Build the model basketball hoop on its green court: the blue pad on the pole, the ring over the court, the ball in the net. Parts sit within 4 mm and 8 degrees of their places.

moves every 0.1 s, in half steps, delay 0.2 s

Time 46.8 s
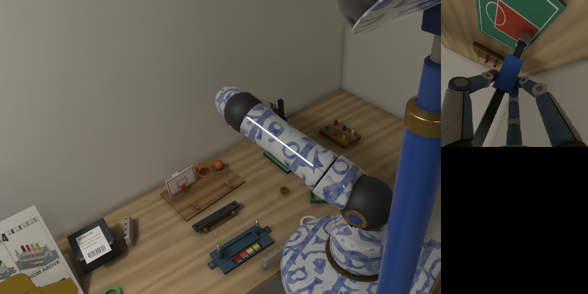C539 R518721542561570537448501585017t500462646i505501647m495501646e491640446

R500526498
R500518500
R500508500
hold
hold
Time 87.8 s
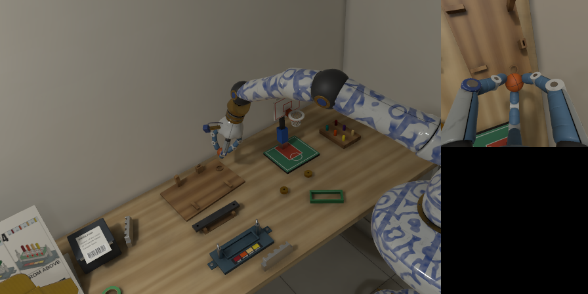C539 R469725517464593508511496599030t500477646i520512646m481511646e544639458

R570426466505476484500
R572426468505476484500
R576428473505476484500
R579432479503476484500
R585436489503474482500e540450470
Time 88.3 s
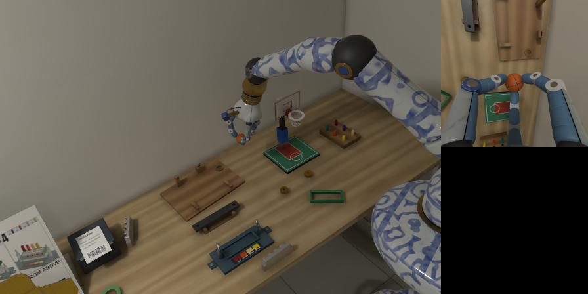C539 R488705508473596506490490599030t500477646i520511646m481511646e554615449

R590446502505474482500
R594452510505474484500
R597460522505476484500i497496498m502498499
R596468532505476484500
R592478536505478484500
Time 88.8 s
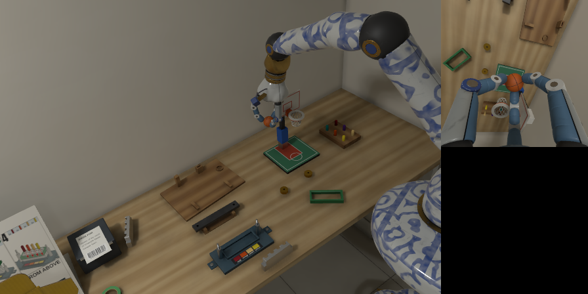C539 R511690507484599506466489593030t500477646i520511646m480511646e567601443

R582486537505480486500
R560502540503484488500
R534518536502490492500
R512522527
R501516514500498498500
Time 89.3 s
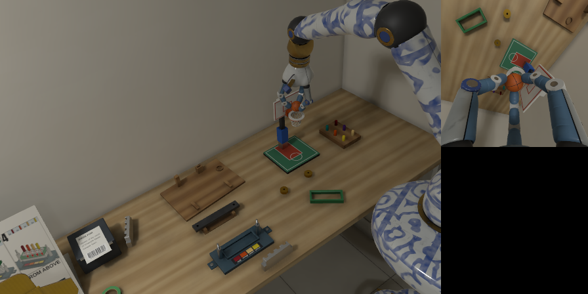C539 R532687517494600508448490585030t500477646i520510646m480511646e574597444

R498510506i496498499
R498506504
hold
hold
hold
